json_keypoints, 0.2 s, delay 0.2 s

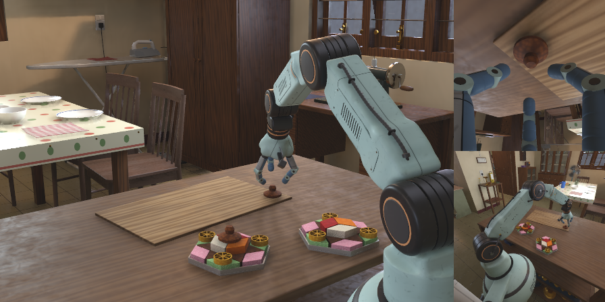R -491 -568 68, -29 -27 -92, 23 -95 21, 55, tips 0 -36 147, 30 17 147, -31 17 146. Base. Camera 846 243 551, -78 -57 -25, -59 81 -1
{"arm": {"points": [-456.2, -535.9, 178.0, -500.0, -532.7, 60.3, -482.5, -603.9, 75.7], "thumb": [0.0, -36.1, 146.6], "index": [30.2, 17.4, 146.6], "middle": [-30.8, 17.5, 146.2]}, "base": [0.0, 0.0, 0.000]}

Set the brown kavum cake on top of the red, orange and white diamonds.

{"arm": {"points": [-453.9, -535.5, 169.6, -496.9, -536.9, 52.8, -481.4, -599.5, 66.5], "thumb": [0.0, -31.1, 146.6], "index": [26.2, 15.4, 146.6], "middle": [-26.8, 15.4, 146.2]}}
